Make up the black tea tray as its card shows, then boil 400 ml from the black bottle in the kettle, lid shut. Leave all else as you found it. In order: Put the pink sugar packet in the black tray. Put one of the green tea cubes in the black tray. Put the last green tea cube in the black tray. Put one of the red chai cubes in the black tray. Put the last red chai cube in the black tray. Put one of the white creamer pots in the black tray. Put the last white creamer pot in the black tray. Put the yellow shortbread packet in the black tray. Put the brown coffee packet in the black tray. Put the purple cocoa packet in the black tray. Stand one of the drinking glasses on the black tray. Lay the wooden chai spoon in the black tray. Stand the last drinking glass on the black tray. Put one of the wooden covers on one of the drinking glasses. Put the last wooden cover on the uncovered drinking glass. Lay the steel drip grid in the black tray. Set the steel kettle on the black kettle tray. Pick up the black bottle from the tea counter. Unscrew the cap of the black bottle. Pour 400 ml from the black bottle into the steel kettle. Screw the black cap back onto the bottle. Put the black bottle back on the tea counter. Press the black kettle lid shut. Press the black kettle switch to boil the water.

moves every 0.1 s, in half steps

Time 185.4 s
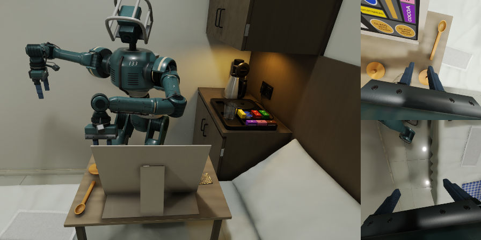C527 R329611523500600500525500403110e306570593 L431634424502598479400501495032e499591465

L475524461498504501500
L473526460498504501500
L470530456500506500500
L470530456500506500500
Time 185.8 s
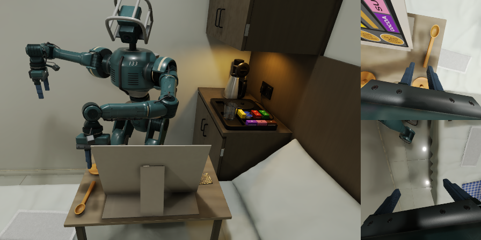C527 R329611523500600500525500403110e306570593 L426640416501598479400501499032e490593464

L476526463
L480524470498502501500
L486528477
L490530484501502502500
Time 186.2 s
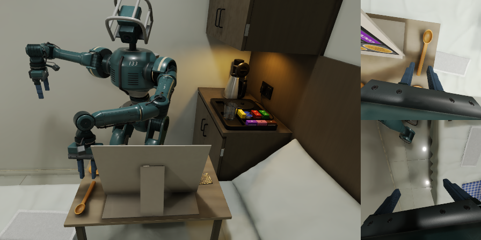C527 R329611523500600500525500403110e306570593 L421645409500598479400501500032e482594465

L494520493
hold
hold
hold
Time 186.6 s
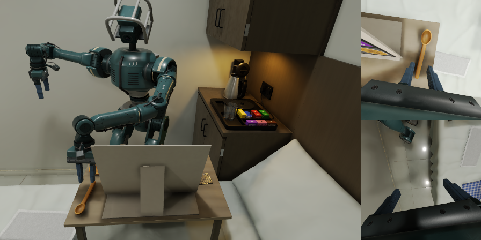C527 R329611523500600500525500403110e306570593 L420648408499598479400500501032e481595465

hold
L500506500
L499516502
L499532502499502498500
L499542502
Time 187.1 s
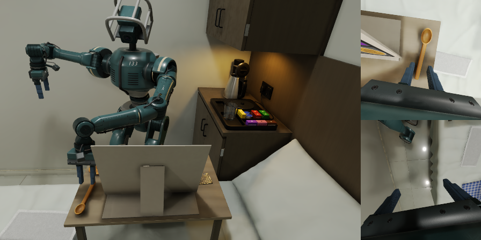C527 R329611523500600500525500403110e306570593 L420650408500598479400500501032e480596466

L499548502
L501548502
L500536500
L500524500
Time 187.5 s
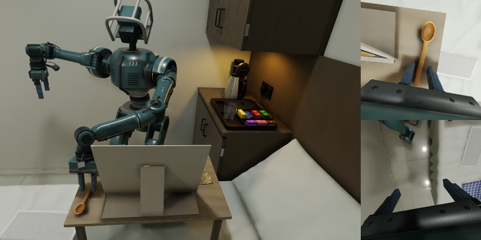C527 R329611523500600500525500403110e306570593 L420660409500598479400501502032e479600467

L500510500
hold
hold
L500500500500500500480
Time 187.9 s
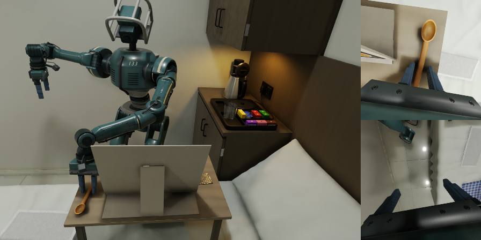C527 R329611523500600500525500403110e306570593 L420662409500598479400500502032e479601467

hold
hold
hold
hold
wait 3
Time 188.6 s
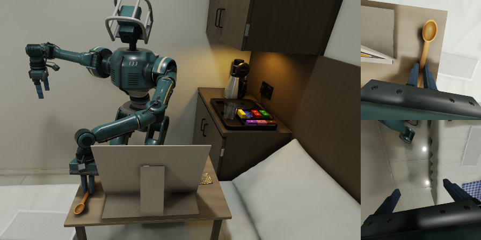C527 R329611523500600500525500403110e306570593 L420662409500598479400500502013e479601467

L500486500
L500468500
L500440500
L500416500
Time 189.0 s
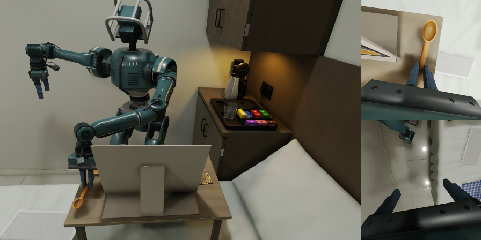C527 R329611523500600500525500403110e306570593 L420653409500598479400500502013e480598466

L503390503
L504380507500498500500
L507388513
L510406514500498500500
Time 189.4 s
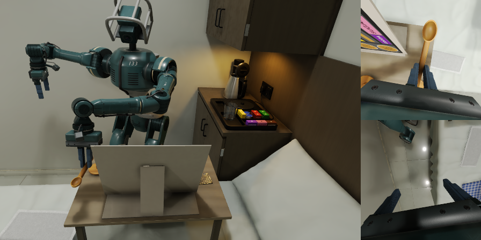C527 R329611523500600500525500403110e306570593 L421632410500598479400500501013e483588464

L512432513500498500500
L512456513
L513462517502498499500
L517456525502496499500
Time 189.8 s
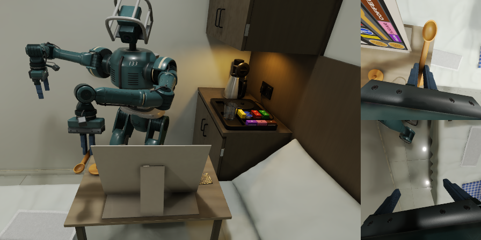C527 R329611523500600500525500403110e306570593 L424619414500598479400500500013e486583463

L524452535500494500500
L530456542500494500500
L526472537
L522490529500496500500e533492502
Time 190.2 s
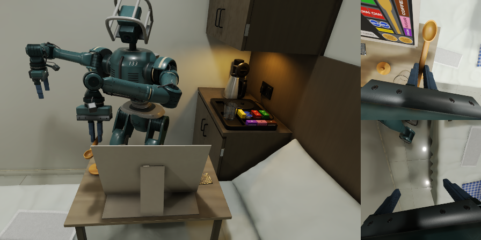C527 R329611523500600500525500403110e306570593 L430611422501598479400500496013e494581464

L526514537500494500500e542496503
L533532547500494500500e553506507
L536554551502496501500e554524509
L533564547502496499500
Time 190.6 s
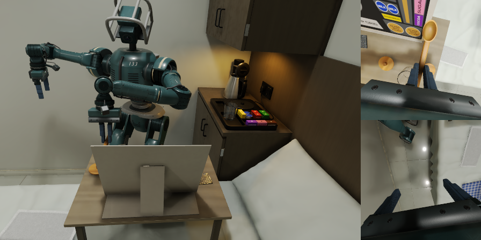C527 R329611523500600500525500403110e306571593 L436619432501598479400500492013e504582465

L524554535502496499500
L514536521
L506518509
L501506502500500500500
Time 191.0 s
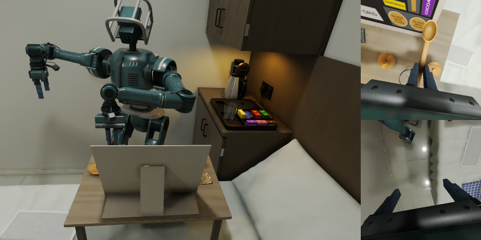C527 R329611523500600500525500403110e306571593 L439626436502598479400500491013e509586466

L500500500
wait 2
B500500504
B500500516
B500500533
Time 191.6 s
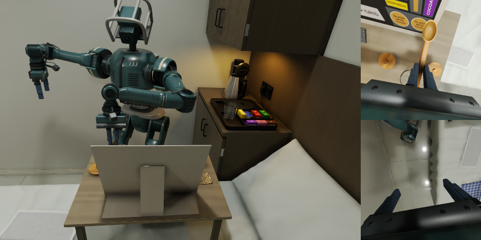C527 R330611522500600500526500404110e306571590 L441626436502598479401500489013e511586468

B500500550
B500500562
B500500568
B500500570
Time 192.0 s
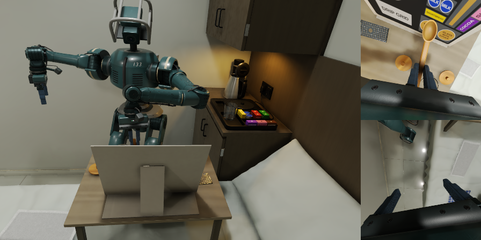C527 R341611504500600500542500409110e305571567 L465626438506598480404500473013e528586481

B500500566
B500500558
B499500544
B499500528
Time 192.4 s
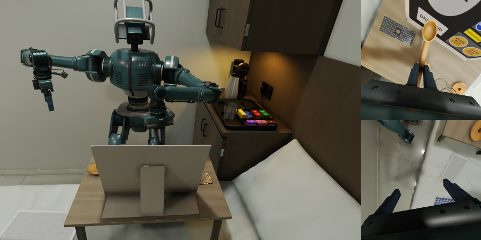C527 R354611488500600500557500418110e308571544 L488626444509598481410500457013e543586498

hold
hold
hold
hold
